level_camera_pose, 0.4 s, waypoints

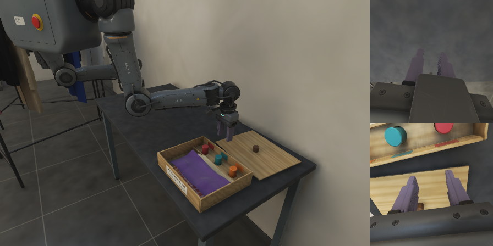R 182 533 853, 0 100 0, -51 0 86, 49. L -285 534 1276, -1 100 5, 31 6 -95, 28. Base. Camera 1402, 0 48 88, 100 -1 0
R545633463500600500449500586049 L429634569499600505531506405028 B500500500

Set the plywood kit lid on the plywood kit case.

R567633465500600500451500587049
